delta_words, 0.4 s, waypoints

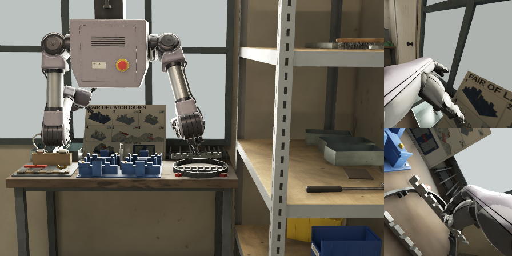R 26 517 2161, 32 94 12, -25 -4 97, 0, tips 15 41 124, 21 55 125, 5 54 125, -12 43 55, -28 40 50. L -535 333 2292, 21 61 76, 88 22 -42, 96, tips 15 12 123, 26 -105 124, 5 -106 125, -16 -106 122, -40 -102 103. Base. Camera 589, 0 18 98, 100 -1 0

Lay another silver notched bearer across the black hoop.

R right 13 down 8 near 34 cw 10t507540475i498476487m500479487r500500500l500500500 L right 0 tipaway 0 B500500500
